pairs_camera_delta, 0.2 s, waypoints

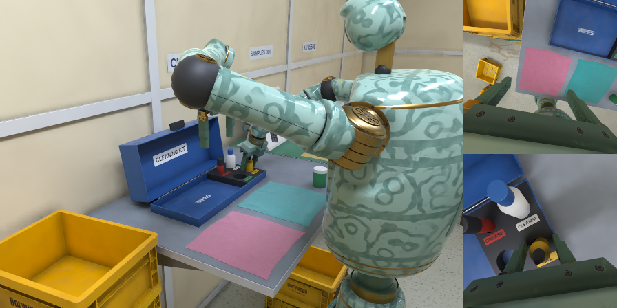R 69 49 1517, -23 82 53, 72 -22 66, 51. L -36 -43 975, 0 95 32, 52 -28 80, 110. Base. Camera 587, 0 -95 -32

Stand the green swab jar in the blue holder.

R: position x=+17 y=-34 z=-18 rotation rx=+0.1 ry=-0.2 rz=+0.3 | L: position x=+0 y=+0 z=+0 | base forward=-1 left=+0 turn_left=+0.0
